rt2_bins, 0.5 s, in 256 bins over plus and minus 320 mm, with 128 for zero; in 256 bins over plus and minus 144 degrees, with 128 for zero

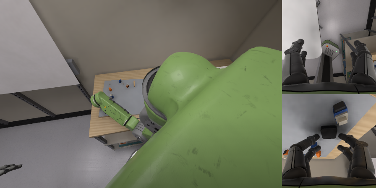R 548 -258 46, 39 -26 -88, 57 82 0, 49, tips 19 -32 146, 18 33 147, -18 33 146, -18 -33 146. L 515 323 201, 0 0 -100, 52 -85 0, 126, tips 18 74 147, 18 -74 147, -18 -74 147, -18 74 147. Base. Head -56 55. Camera 74 -59 784, 32 -48 -82, -83 -56 0

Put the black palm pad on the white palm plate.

0 128 128 125 128 128 128 211 128 135 126 128 118 125 128 119 125 128 138 125 128 128 128 128 128 128 0 128 128 128 128 128 128 128 128 128 128 128 128 128 128 128 128 128
